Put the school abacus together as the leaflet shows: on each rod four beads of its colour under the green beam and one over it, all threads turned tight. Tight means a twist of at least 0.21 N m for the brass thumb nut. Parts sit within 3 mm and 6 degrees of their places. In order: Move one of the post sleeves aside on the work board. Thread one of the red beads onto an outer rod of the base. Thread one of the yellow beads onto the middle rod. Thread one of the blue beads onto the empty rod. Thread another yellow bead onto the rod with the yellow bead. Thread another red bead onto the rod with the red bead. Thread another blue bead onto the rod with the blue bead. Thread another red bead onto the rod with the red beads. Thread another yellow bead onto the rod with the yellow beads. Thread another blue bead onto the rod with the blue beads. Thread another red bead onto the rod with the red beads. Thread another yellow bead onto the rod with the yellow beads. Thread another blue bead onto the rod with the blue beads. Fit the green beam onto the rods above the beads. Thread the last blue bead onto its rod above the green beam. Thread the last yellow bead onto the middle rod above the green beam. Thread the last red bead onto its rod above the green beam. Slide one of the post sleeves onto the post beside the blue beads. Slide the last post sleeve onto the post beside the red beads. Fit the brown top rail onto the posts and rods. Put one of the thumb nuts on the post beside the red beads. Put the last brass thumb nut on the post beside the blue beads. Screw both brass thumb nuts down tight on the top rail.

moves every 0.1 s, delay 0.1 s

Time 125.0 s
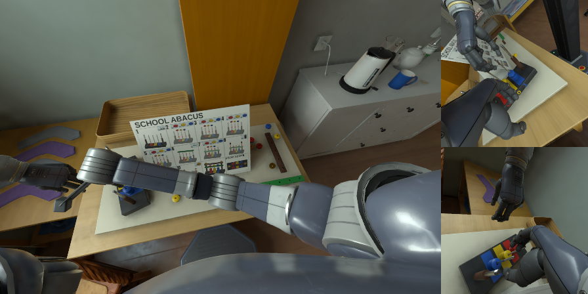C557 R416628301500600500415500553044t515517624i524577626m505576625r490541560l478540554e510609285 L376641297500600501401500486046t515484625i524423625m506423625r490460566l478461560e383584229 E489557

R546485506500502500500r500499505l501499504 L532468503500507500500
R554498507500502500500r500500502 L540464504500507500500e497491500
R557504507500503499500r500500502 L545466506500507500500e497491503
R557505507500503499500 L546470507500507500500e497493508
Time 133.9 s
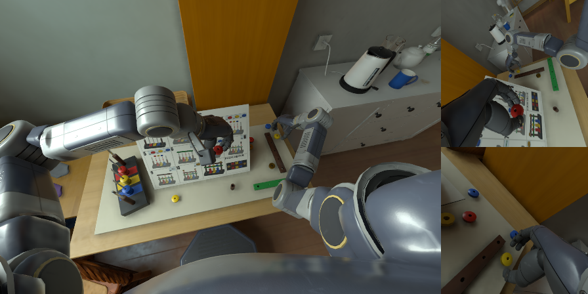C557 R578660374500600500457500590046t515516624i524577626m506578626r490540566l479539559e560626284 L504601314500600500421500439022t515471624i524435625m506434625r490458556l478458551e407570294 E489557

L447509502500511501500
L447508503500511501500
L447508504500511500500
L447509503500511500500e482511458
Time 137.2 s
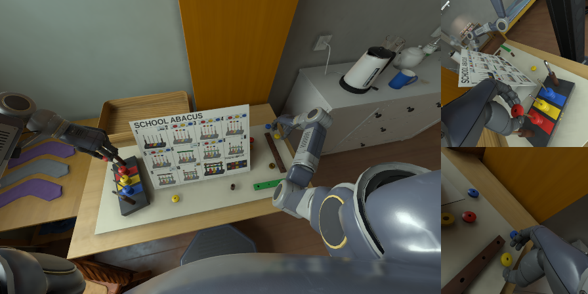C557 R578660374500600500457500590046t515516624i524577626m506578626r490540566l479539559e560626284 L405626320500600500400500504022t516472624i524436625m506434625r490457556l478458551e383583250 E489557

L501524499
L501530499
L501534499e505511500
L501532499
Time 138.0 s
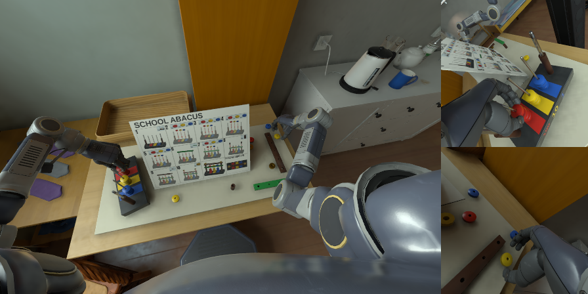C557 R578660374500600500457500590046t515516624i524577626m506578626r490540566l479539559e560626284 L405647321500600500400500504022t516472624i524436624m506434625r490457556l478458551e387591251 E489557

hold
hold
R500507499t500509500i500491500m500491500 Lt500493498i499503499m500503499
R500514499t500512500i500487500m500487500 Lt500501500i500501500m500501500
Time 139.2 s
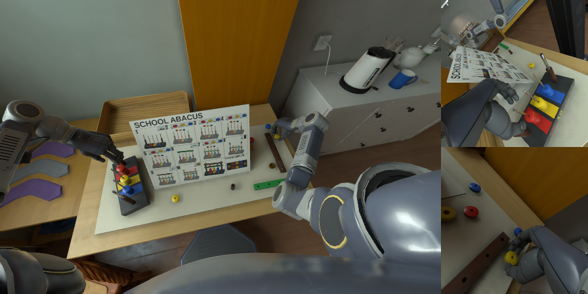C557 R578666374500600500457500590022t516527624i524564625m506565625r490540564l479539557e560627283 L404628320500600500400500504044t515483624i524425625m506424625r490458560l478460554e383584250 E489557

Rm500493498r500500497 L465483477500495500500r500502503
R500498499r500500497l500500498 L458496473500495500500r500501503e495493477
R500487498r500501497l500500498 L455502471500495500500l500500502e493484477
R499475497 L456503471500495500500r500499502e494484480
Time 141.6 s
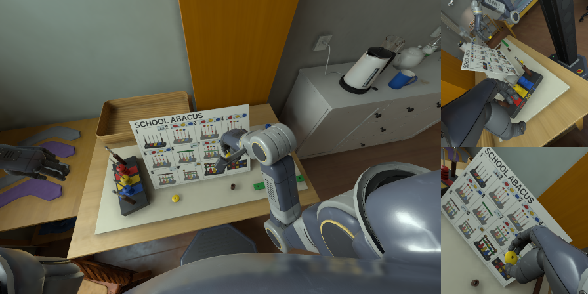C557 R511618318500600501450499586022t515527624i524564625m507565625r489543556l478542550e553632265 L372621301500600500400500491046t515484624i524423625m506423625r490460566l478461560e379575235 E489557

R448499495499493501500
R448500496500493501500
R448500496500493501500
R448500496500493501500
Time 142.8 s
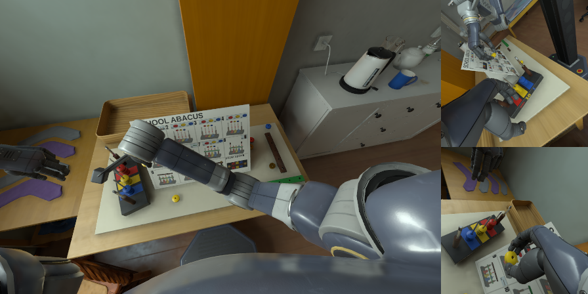C557 R441618313501600500424501565022t515527624i524564625m507565625r489543556l478542550e521616288 L372621300500600500400500491046t515484624i524423625m506423625r490460566l478461560e379575234 E489557

R449500497500492502500
R450501497500493502500
R461504497500495501500
R474506498500496501500
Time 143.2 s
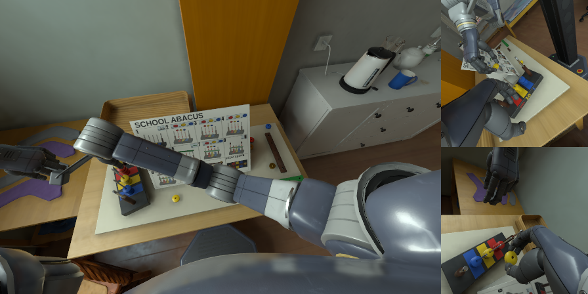C557 R418619311501600500417501556022t515527624i524564625m507565625r489543556l478542550e508605289 L373621300500600500400500491046t515484624i524423625m506423625r490460566l478461560e380575234 E489557

R488505499
hold
R502500500
hold
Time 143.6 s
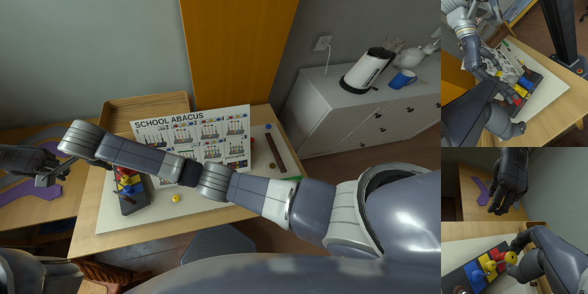C557 R411621311500600500416500553022t515527624i524564625m507565625r489543556l478542550e504601289 L373621300500600500400500491046t515484624i524423625m506423625r490460566l478461560e380575234 E489557

hold
hold
R501508500
R501516500
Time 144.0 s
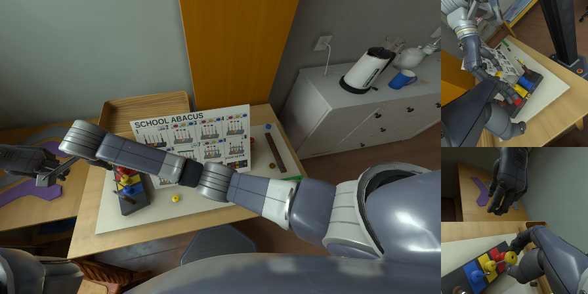C557 R411621311500600500416500554022t515527624i524564625m507565625r489543556l478542550e504601289 L373621300500600500400500491046t515484624i524423625m506423625r490460566l478461560e380575234 E489557

R502516499
R501514499
R501523499
R501531499
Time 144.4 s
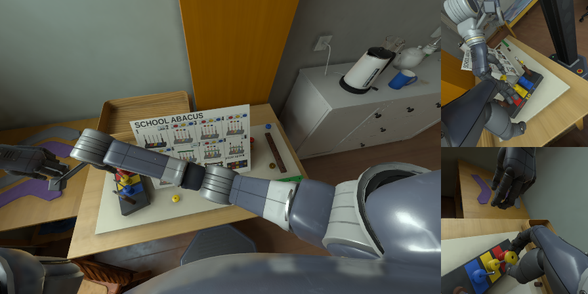C557 R410629311500600500416500554022t515527624i524564625m507565625r489543556l478542550e506604288 L373621300500600500400500491046t515484624i524423625m506423625r490460566l478461560e380575234 E489557

R501533499
R501530499
R502518499
hold
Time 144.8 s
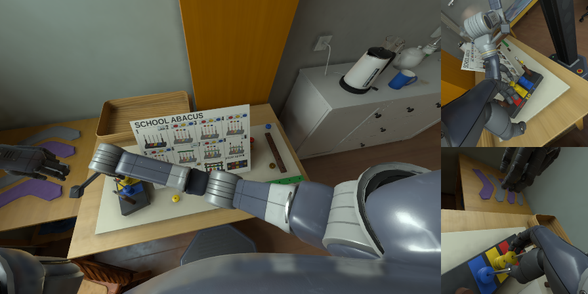C557 R410643311500600500416500554022t515527624i524564625m507565625r489543556l478542550e509608286 L373621300500600500400500491046t515484624i524423625m506423625r490460566l478461560e380575234 E489557

hold
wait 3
R502498499
hold
hold
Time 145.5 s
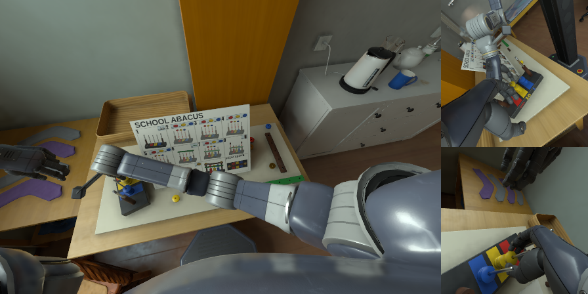C557 R411643311500600500416500554022t515527624i524564625m507565625r489543556l478542550e509608286 L373621300500600500400500491046t515484624i524423625m506423625r490460566l478461560e380575234 E489557

hold
Rt500507498i499496499m500496498
Rt500499500i500499500m500499500
R501498499t500499500i500502500m500501500
R501496499t500498500i500503500m500503500
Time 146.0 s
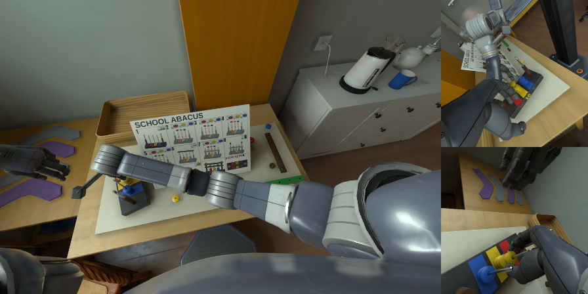C557 R411643311500600500416500554024t515526624i524564626m507566626r489543556l478542550e509608286 L373621300500600500400500491046t515484624i524423625m506423625r490460566l478461560e380575234 E489557

R501483499t500497500i500504500m500504500
R502466499t500492500i500509500m500509500r500499502l500499501
R502454500t500492500i500510500m500510500r500499504l501498505
R506451500m500507500l500499504
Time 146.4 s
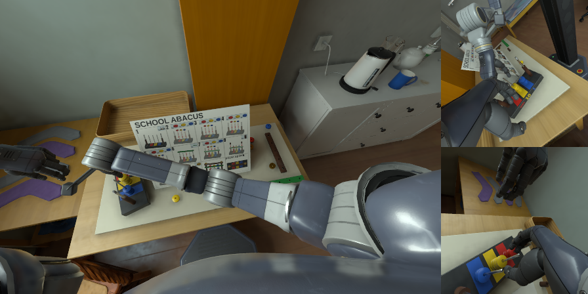C557 R411633311500600500416500554037t515520624i524572626m507573626r490542557l478541551e508607286 L373621300500600500400500491046t515484624i524423625m506423625r490460566l478461560e380575234 E489557

R523463501500498500500r500499506l501498504
R541480502l501499504
R552494502500497500500r500499505l501499504
R556501502500497500500r500500502
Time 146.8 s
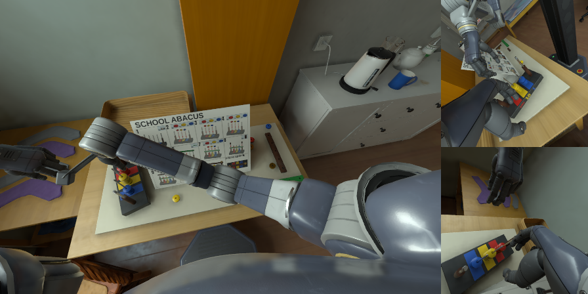C557 R423620312499600500414499552046t515516624i524577625m507577626r490541564l479539557e511607289 L373621300500600500400501491046t515484624i524423625m506423625r490460566l478461560e380575234 E489557

R557504502500497499500r500500502
R556504503500497499500l500500501
R556503503500497499500
R556503502499497499500
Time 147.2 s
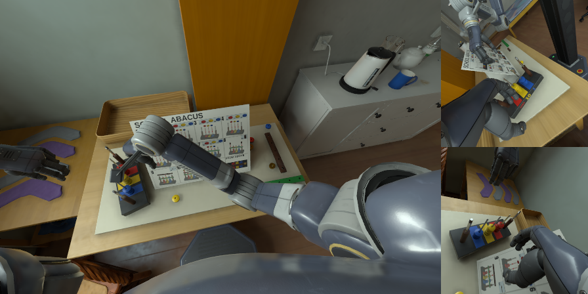C557 R446621313499600501412499548046t515516624i524577625m507577626r490541566l478539559e526619287 L372621300500600500400500491046t515484624i524423625m506423625r490460566l478461560e379575234 E489557

R556504502499497499500
R556504503500497499500
R556504503500497499500
R556504502500497499500
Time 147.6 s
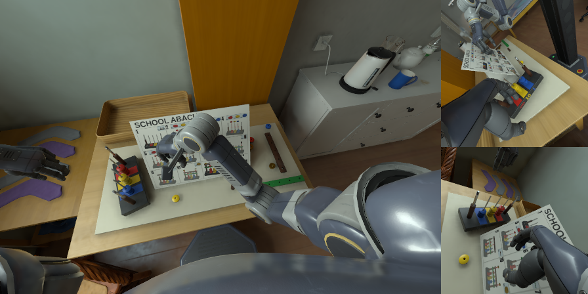C557 R470622315499600501410499544046t515516624i524577625m507577626r490541566l478539560e540626281 L372621300500600500400500491046t515484624i524423625m506423625r490460566l478461560e379575234 E489557

R556503502500497500500
R556503503499497500500
R556504503499497499500
R556504503500497499500
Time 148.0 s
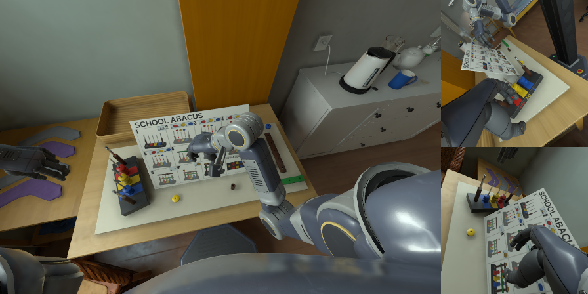C557 R494623316499600500408499540046t515516624i524577625m507577626r490541566l478539560e550630272 L372621300500600500400500491046t515484624i524423625m506423625r490460566l478461560e379575235 E489557

R556503502500497499500
R554503502500497499500
R541503502
R526502501499499500500
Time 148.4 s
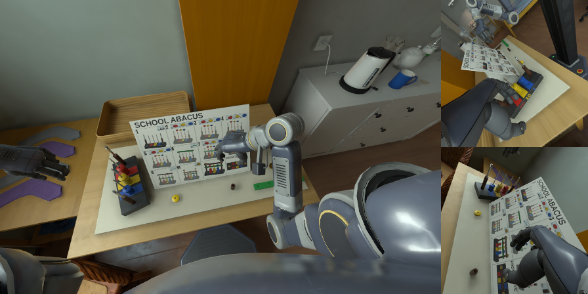C557 R515624317500600501407499537046t515516624i524577625m507577626r490541566l478539560e554632264 L372621300500600500400500491046t515484624i524423625m506423625r490460566l478461560e379575235 E489557

R519501501499499500500
R519501501e505500502
R519501501500499500500e510500502
R520501501500498500500e515499502
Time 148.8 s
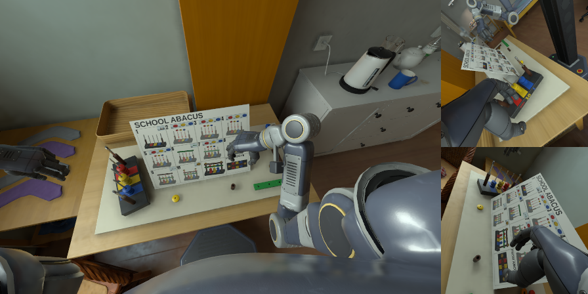C557 R524625318499600500406499535046t515516624i524577625m507577626r490541566l478539560e555632264 L372621300500600500400500491046t515484624i524423625m506423625r490460566l478461560e379575235 E489557

R522502503e520498502
R524503504500499500500e522498501
R526503504500498500500e521498501
R526503505e520497502
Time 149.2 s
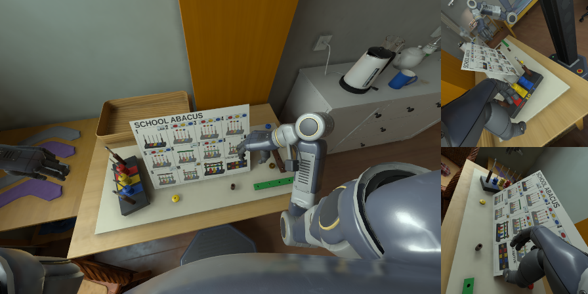C557 R534626320499600500405499532046t515516624i524577625m507577626r490541566l478539560e563631264 L372621300500600500400500491046t515484624i524423625m506423625r490460566l478461560e379575235 E489557

R532506510500497500500e521496503
R541510517500495500500e526493507
R541514527500494500500e534489511
R535518535500493500500e542484515
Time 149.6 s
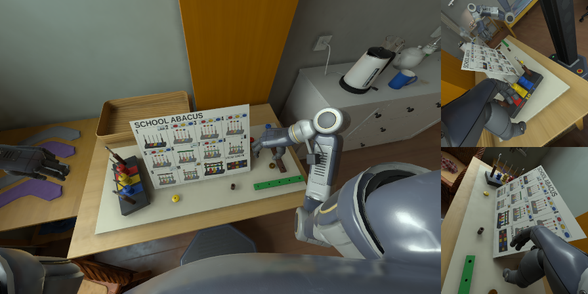C557 R549630326499600500404499527046t515516624i524577625m507577626r490541566l478539560e573629266 L372621301500600500400500491046t515484624i524423625m506423625r490460566l478461560e379575235 E489557

R525521541500492499500e539481521
R514523545501492500500e527481528
R503523547501491500500
R494523547501491500500
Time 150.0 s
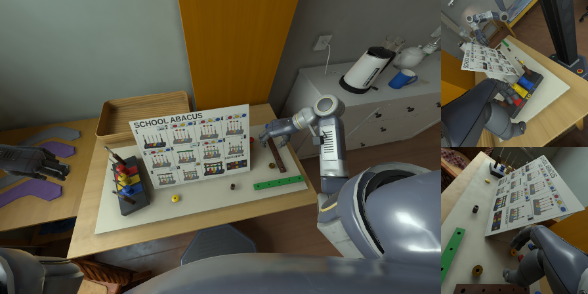C557 R558639344499600499401500515046t515516624i524577625m507577626r490541566l478539560e588622275 L372621300500600500400500491046t515484624i524423625m506423625r490460566l478461560e379575235 E489557

R484522545501494500500
R475520542501499500500
R467518538501503500500
R460515533501504500500
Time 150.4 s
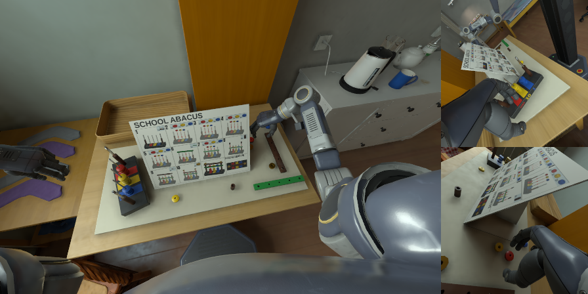C557 R551649364500600499400500509046t515516624i524577625m507577626r490541566l478539560e589614291 L372621300500600500400500491046t515484624i524423625m506423625r490460566l478461560e379575234 E489557

R456513530501504500500
R454513528501505500500
R460515523501504500500
R470518515501503501500
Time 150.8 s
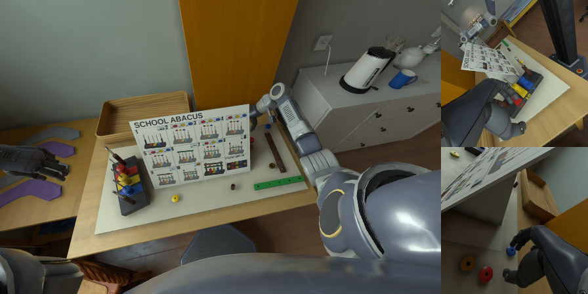C557 R533655377500600499401501515046t515516624i524577625m507577626r490541566l478539560e580610303 L372621300500600500400500491046t515484624i524423625m506423625r490460566l478461560e379575234 E489557

R482514508
R493506502
R499501499501500500500
hold
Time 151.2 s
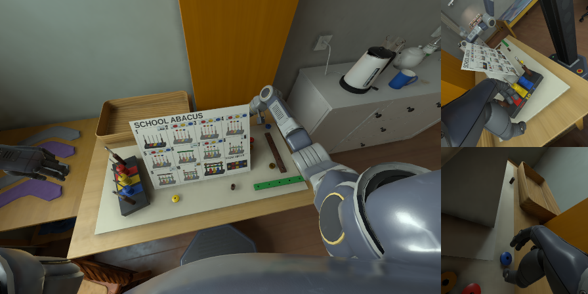C557 R527660381500600499401500517046t515516624i524577625m507577626r490541566l478539560e575609307 L372621300500600500400500491046t515484624i524423625m506423625r490460566l478461560e379575234 E489557

R500499498
hold
R500501499t500505500i500495500m500494500
R500508499t500512500i500488500m500487500
R500513498i500488500m500487500
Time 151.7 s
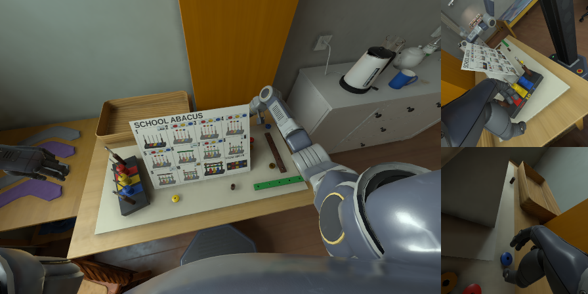C557 R527660381500600500401500517044t515517624i524576626m507576626r490541566l478539560e575609306 L372621300500600500400500491046t515484624i524423625m506423625r490460566l478461560e379575234 E489557

R500513498t500510500i500494499m500494499
R501509499t500503500i500495499m500496499
Rt500499500i499499500m500498500
Rt501506498i499496499m499495499r500500499l501501499
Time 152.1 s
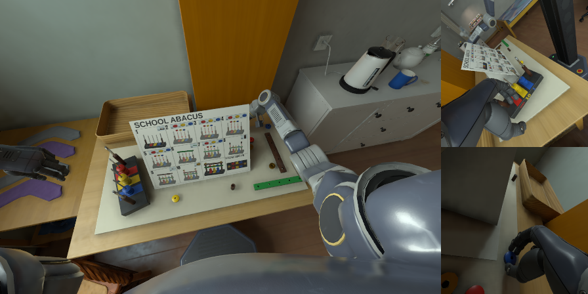C557 R526665381500600500401500517023t515527625i524565625m507565625r490541566l478539560e573610306 L372621300500600500400500491046t515484624i524423625m506423625r490460566l478461560e379575234 E489557

Rt501508498i499496499r500500497l501501497
Rt501510498i499494499m500495498
Rt501511497m500494498r500500497l500500497
Rt501512497i499494499r500500497l500500498
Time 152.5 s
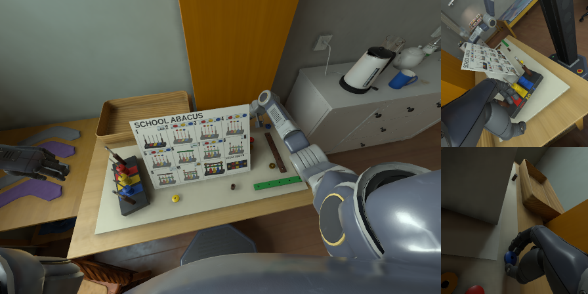C557 R526665381500600500401500517023t515526624i524565625m506564625r490541564l479540557e573610306 L372621300500600500400500491046t515484624i524423625m506423625r490460566l478461560e379575234 E489557

Rt502513497i499493498l500500498
R502499498t502514497m500493498r500500497l501501498
R502487498t502515496i499492497m500492497l501501498
R505474496i499492498r500501497l500501498
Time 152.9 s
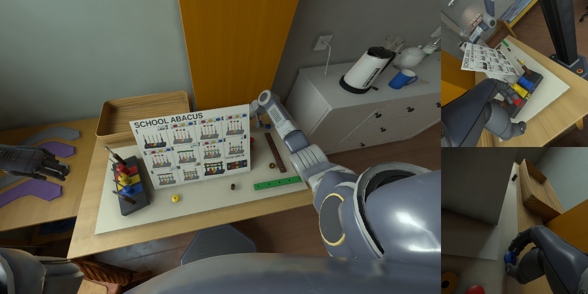C557 R526665381500600500401500517022t515527624i524564625m506564625r490541561l479540554e573610306 L372621300500600500400500491046t515484624i524423625m506423625r490460566l478461560e379575234 E489557

R514469491501502500500
R523473484500504500500t500506498m500497499r500501498l500501498
R533477477500506500500t500502500i500498500m500499500r500501498
R540480471500507500500t499490504i501504502m500505503r500499508l501498507
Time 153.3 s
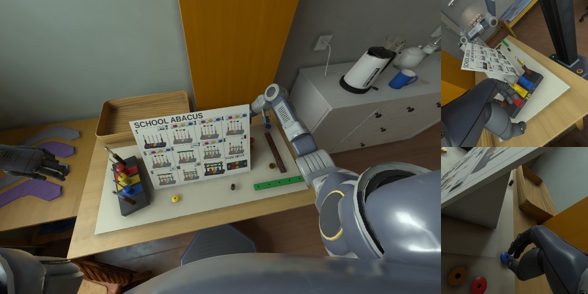C557 R532654377500600500402500520001t517541620i523557623m506556622r490542558l478541552e579612302 L372621300500600500400500491046t515484624i524423625m506423625r490460566l478461560e379575234 E489557

R541481467499508500500t499491504i501506502m500506503r500499506l501498505e518513467
R530485474499506500500l500499504
R514493487r500500502l500500502
R503499497r500500502
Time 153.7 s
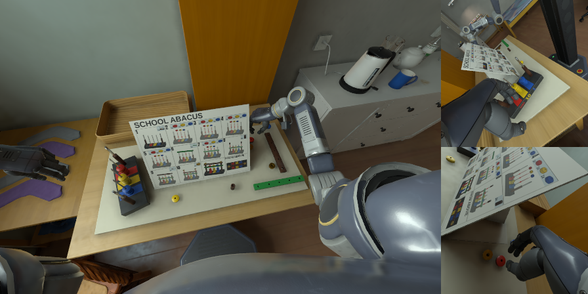C557 R547646365500600501405500530014t515532624i524561625m506561625r490541563l479539557e585618289 L372621300500600500400500491046t515484624i524423625m506423625r490460566l478461560e379575234 E489557

Rr500500502
Rl500500501
Rr500500501l500500501
Rt500498500i500502500m500502500
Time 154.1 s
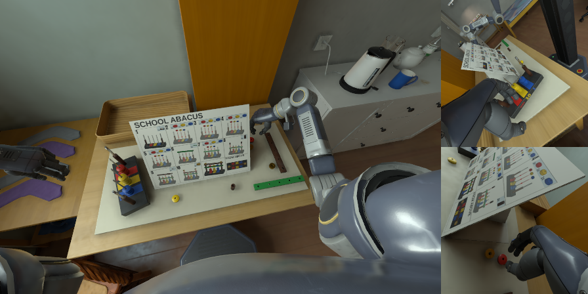C557 R548645364500600500405500530015t515531624i524562625m506562625r490541565l479539559e586618288 L372621300500600500400500491046t515484624i524423625m506423625r490460566l478461560e379575234 E489557

R496502502500499500500t500489500i500510500m500511500
R490506507500498500500t500485500i500515500m500515500
R484510513500497500500i500512500
R479512517500495500500
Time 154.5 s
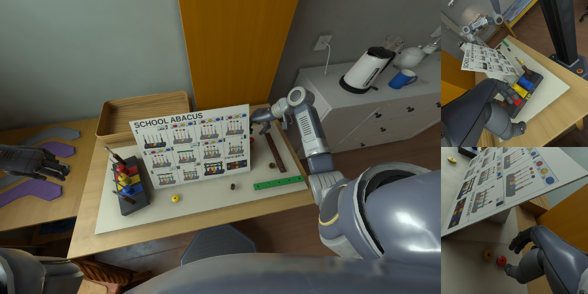C557 R545647366500600500404500529033t515523625i524571626m506571626r490541566l479539559e585617290 L372621300500600500400500491046t515484624i524423625m506423625r490460566l478461560e379575235 E489557

R476513518500495500500
R476514518501495500500
R477514518501495501500
R479513517501495501500
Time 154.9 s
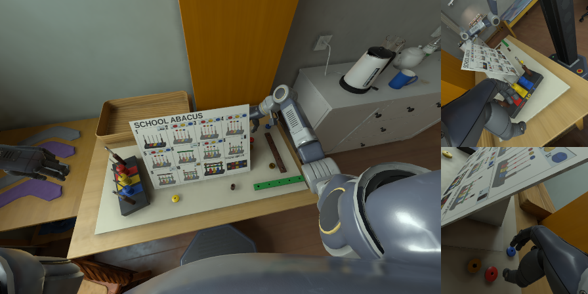C557 R535653374501600500402501522046t515516624i524577626m506577626r490541566l479539559e581613299 L372621300500600500400500491046t515484624i524423625m506423625r490460566l478461560e379575234 E489557

R486514511
R493515505500499500500
R498510501
hold
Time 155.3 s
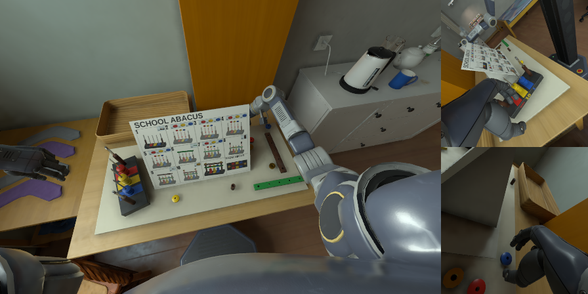C557 R529659379500600500401500517046t515516624i524577626m506577626r490541566l479539559e576610305 L372621300500600500400500491046t515484624i524423625m506423625r490460566l478461560e379575234 E489557

hold
hold
R500507500t500503500i500497500m500497500
R500514500t500512500i500489500m500489500
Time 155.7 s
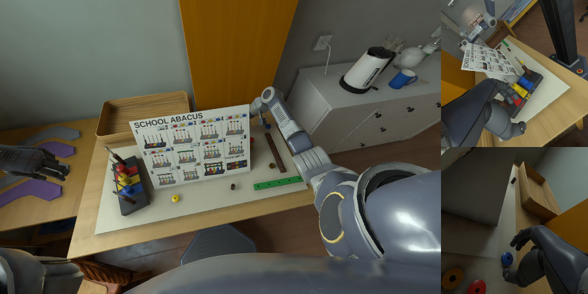C557 R528660379500600500401500517046t515516624i524577626m506577626r490541566l479539559e575610305 L372621300500600500400500491046t515484624i524423625m506423625r490460566l478461560e379575234 E489557

R500513499t500513500i500487500m500488500
R501508499t500511500i500489500m500489500
R501504499t500503499i499497499m500497499
Rt500508497i499496498m500497498r500500498l500500498
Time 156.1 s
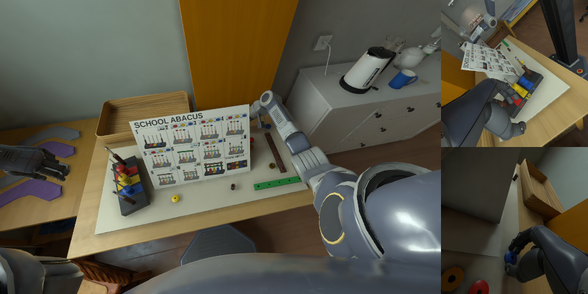C557 R528665380500600500401500517024t515527625i524566626m506566626r490541566l479539559e574611305 L372621300500600500400500491046t515484624i524423625m506423625r490460566l478461560e379575234 E489557

Rt501514496i499494498m500494497r500500497l501500497
Rt501514496
Rt501514496i499493498m500493498r500500497l501501497
Rr500500497
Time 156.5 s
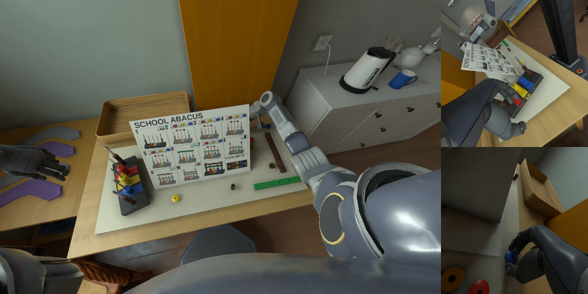C557 R528666380500600500401500517022t515528624i524565625m506566625r490541563l479539557e574611305 L372621300500600500400500491046t515484624i524423625m506423625r490460566l478461560e379575234 E489557

Rl500500498
R501498499r500500497l500500498
R502487498
R504474497r500501497l500501498
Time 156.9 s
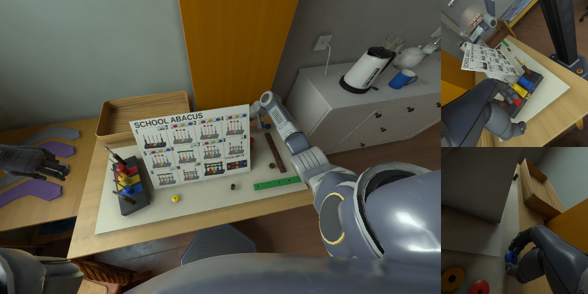C557 R528665380500600500401500517022t515528624i524565625m506566625r490540560l479540554e574611305 L372621300500600500400500491046t515484624i524423625m506423625r490460566l478461560e379575234 E489557

R512469492501502500500
R521471486501504500500e518504486
R531476478500506500500r499501498l500501499e521508478
R539479473499507500500
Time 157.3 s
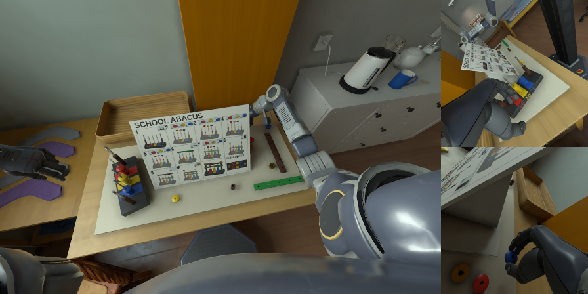C557 R533654376500600501402500520022t515528624i524565625m506566625r490541558l479541552e579612301 L372621300500600500400500491046t515484624i524423625m506423625r490460566l478461560e379575234 E489557

R540480468499508501500
R537479465499509501500
R532478462499509500500
R526477458500509499500
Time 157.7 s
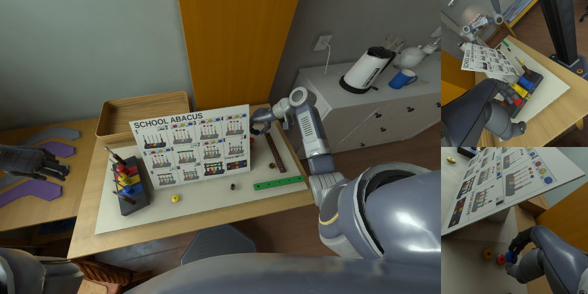C557 R547646365500600501405499530022t515528624i524565625m506566625r490542556l478542551e586618287 L372621300500600500400500491046t515484624i524423625m506423625r490460566l478461560e379575234 E489557

R514478454500509500500
R501479452499509500500
R486481454499509500500
R473483458499508500500e478512477
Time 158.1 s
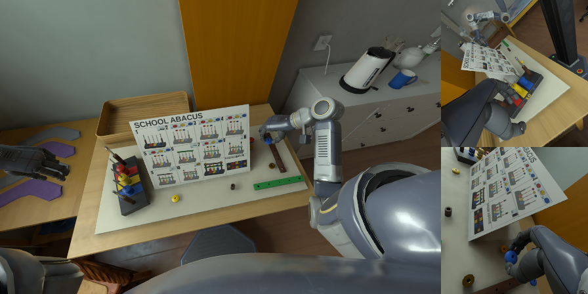C557 R556636347500600502410499544022t515528624i524565625m506566625r490542556l478542551e582625271 L372621300500600500400500491046t515484624i524423625m506423625r490460566l478461560e379575234 E489557

R462487464499505500500
R456490471499504500500
R453491477499501500500
R451492481
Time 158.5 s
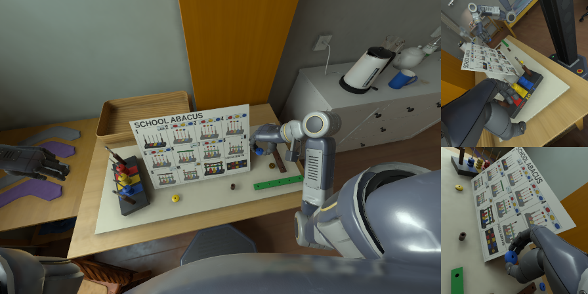C557 R540629329500600501416500554022t515528624i524565625m506566625r490542556l478542551e571630263 L372621301500600500400500491046t515484624i524423625m506423625r490460566l478461560e379575235 E489557

R449494484
R448496486500498501500t502514496r500501499
R448496488
R448496488500499501500e506492534
